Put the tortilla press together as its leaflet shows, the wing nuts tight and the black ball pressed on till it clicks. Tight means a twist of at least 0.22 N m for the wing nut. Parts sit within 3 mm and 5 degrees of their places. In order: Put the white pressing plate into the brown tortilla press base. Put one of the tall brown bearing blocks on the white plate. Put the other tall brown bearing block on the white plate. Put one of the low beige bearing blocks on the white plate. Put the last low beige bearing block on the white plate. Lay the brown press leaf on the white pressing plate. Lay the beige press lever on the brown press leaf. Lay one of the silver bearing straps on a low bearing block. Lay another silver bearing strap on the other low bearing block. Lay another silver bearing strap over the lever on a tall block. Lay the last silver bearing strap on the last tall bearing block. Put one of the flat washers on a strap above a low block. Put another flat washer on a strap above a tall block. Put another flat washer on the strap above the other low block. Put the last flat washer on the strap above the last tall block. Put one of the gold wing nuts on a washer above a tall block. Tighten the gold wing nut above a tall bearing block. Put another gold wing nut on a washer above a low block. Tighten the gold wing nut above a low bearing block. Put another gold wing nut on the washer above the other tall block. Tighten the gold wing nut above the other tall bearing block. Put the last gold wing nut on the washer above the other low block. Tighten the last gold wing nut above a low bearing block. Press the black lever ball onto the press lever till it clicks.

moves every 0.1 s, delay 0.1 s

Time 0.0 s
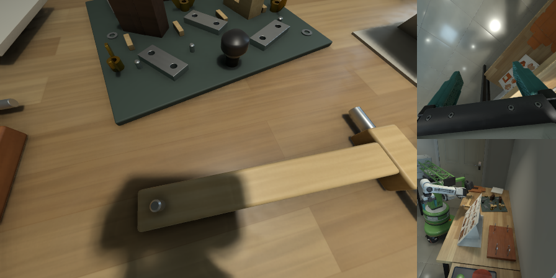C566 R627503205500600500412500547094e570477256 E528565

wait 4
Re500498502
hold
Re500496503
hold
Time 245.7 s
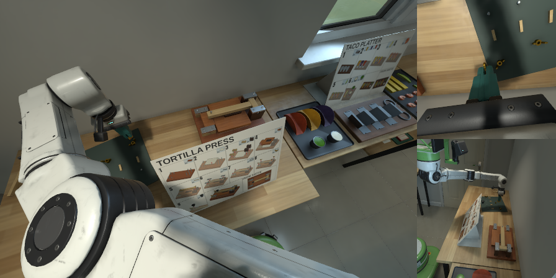C563 R422620315500600500408500461003e467548247 E483563

B500471500
B500462500
B499454500
B499446500
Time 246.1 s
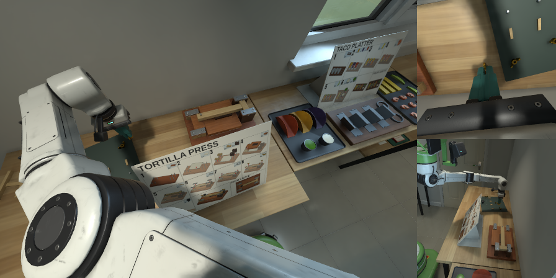C563 R422620315500600500408500461003e465548246 E483563

B500441500
B500437499
B500435499
B499434500
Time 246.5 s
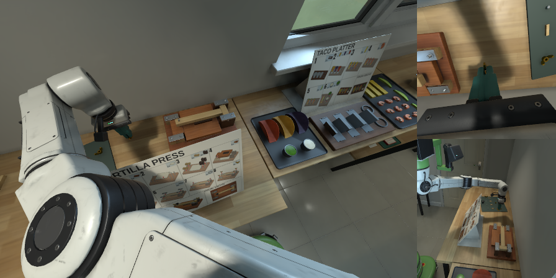C563 R422620315500600500408500461003e464548246 E483563

B499436500
B500439500
B500443500
B500450500
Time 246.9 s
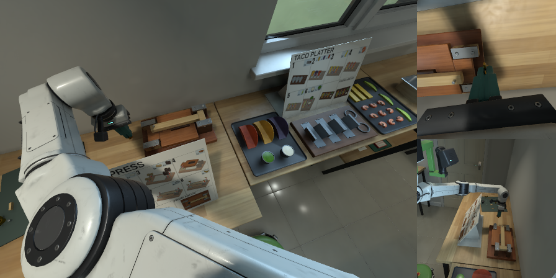C563 R422620315500600500408500461003e465548246 E483563

B499458499
B499467499
B500476500
B500486500
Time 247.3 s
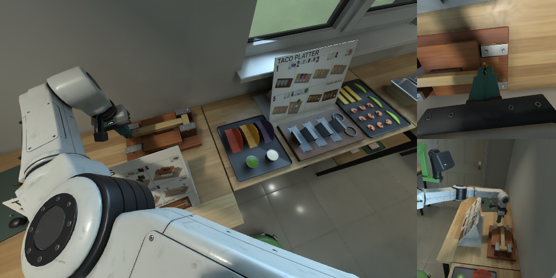C563 R422619315500600500408500461003e466548247 E483563

hold
hold
hold
hold
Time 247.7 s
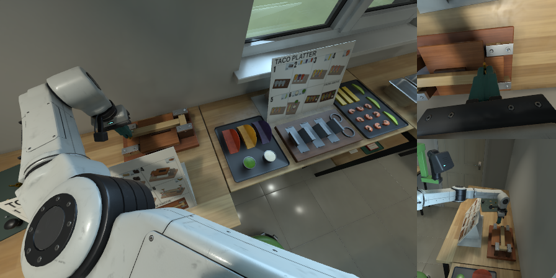C563 R422620315500600500408500461003e468548247 E483563

hold
hold
R506499504500493500500 B500500500
R512499509500486500500
R519500514500477500500
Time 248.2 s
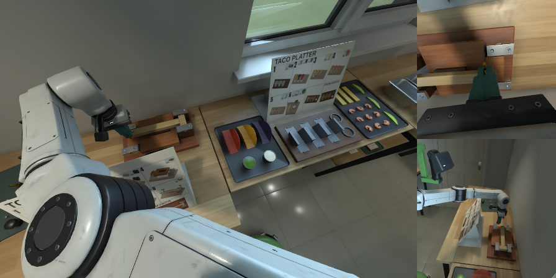C563 R423619315500600500409500458003e468548247 E483563

R525500518500469500500
R530499522500464500500
R532499524500461500500e504502511
R532500524500460499500e505501513
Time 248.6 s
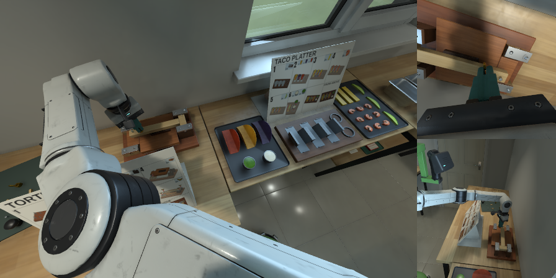C563 R432619323500600500434499425003e469550249 E483563

R532500524500460499500
R533499525501459500500
R533499525501459500500
R532499524500459500500
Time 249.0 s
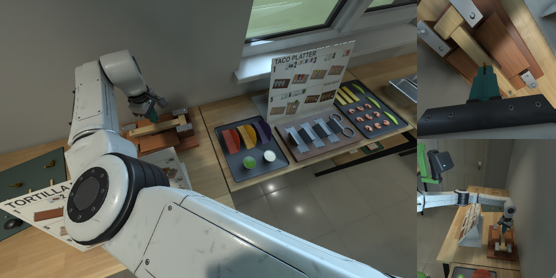C563 R446620333500600500487500401003e471552255 E483563

R532500524500460500500e509502519
R531500523500462500500
R528499521500464500500
R524500518500469500500
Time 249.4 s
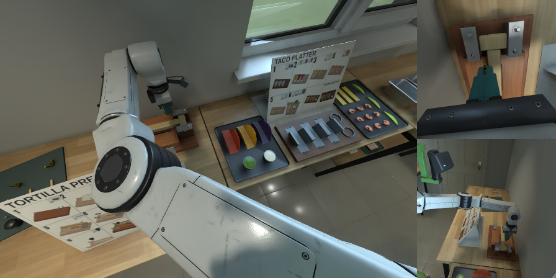C563 R459619343500600500543500410003e475553262 E483563

R519500514500476500500
R512502508501485500500
R506505504501492500500
R503504502500497500500
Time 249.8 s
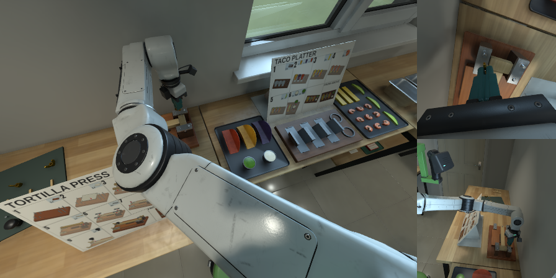C563 R467620349500600500572500431003e478555267 E483563

hold
hold
hold
R503501503
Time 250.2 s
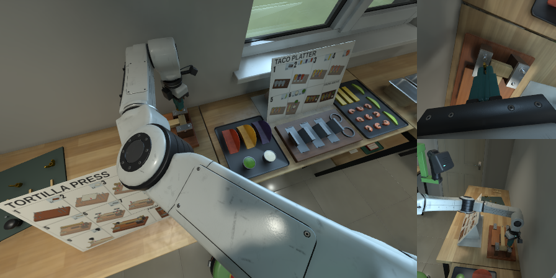C563 R468621350500600500574500433003e479555268 E483563

R507502507
R508502508
R506501506500499500500
R503500503
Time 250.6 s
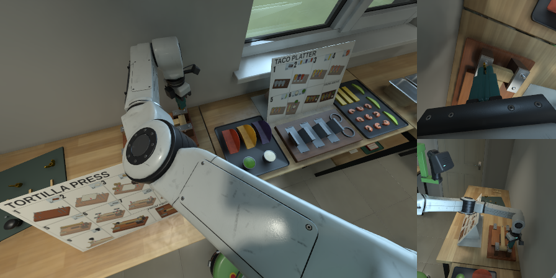C563 R471622352500600500574500433003e481556270 E483563

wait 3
R500500500
hold
R500501500
R500502500
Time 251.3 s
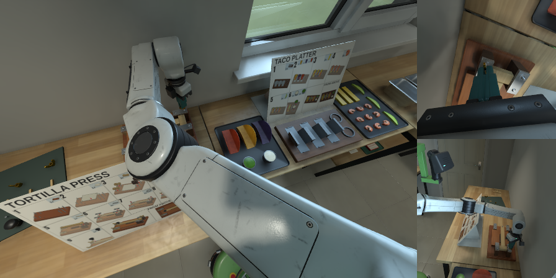C563 R471622353500600500574500433003e481556271 E483563

R501503500
R501503500
R500503500
R500503500
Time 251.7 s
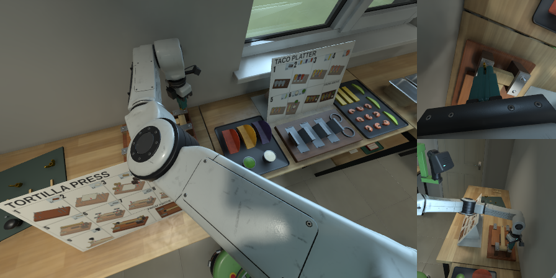C563 R471624353500600500574500433003e482556271 E483563

R500503500
R500503500
hold
hold
